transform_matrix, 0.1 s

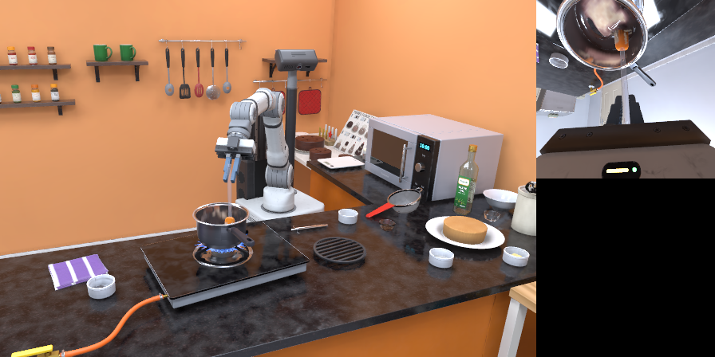R 564 -518 315, 51 -49 -71, 69 72 0, 11. Base. Camera 1650 -1088 740, -79 51 -33, 54 84 2
matrix: -0.513 0.693 0.507 0.564 0.491 0.721 -0.488 -0.518 -0.704 -0.002 -0.710 0.315; gripper: 0.011
base: 0.000 0.000 0.000

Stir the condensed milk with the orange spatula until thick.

matrix: -0.516 0.692 0.505 0.532 0.494 0.722 -0.484 -0.494 -0.700 0.000 -0.715 0.315; gripper: 0.000
